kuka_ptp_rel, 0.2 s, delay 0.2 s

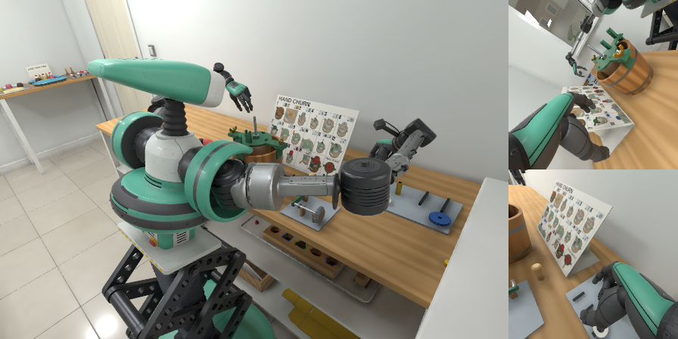R joints 119 68 -107 73 134 -65 -28, 584 -355 144, -21 34 -91, 86 51 0, 37, tips 15 12 124, 15 83 126, 6 44 74, -10 40 66, -22 39 60. L joints 108 46 -77 48 135 -95 -100, 628 284 224, 23 -29 -93, 27 94 -23, 76, tips 16 -1 124, 24 -93 126, 6 -92 125, -10 -40 66, -21 -39 60. Torso joints 153. Base. Camera -267 -662 669, 60 61 -52, 68 -73 -9

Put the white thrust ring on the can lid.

R: PTP_REL {A1 -2.67, A2 -2.63, A3 -2.90, A4 -6.75, A5 5.08, A6 -0.17, A7 -6.56}
R: GRIP(36.6)
L: PTP_REL {A1 -0.10, A2 0.14, A3 0.00, A4 0.20, A5 0.03, A6 0.08, A7 0.00}
L: GRIP(76.1)
